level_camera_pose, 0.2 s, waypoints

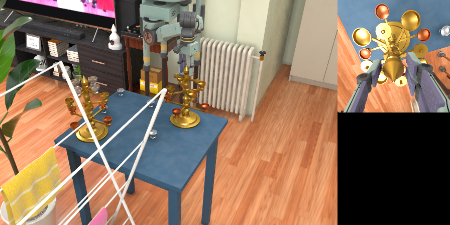R 86 757 1488, 0 100 1, -70 0 71, 41. Base. Camera 1044, 0 56 83, 100 0 0
R521689622500600501430500571041 B500500500

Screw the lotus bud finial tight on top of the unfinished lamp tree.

R521689622500600501404500529041
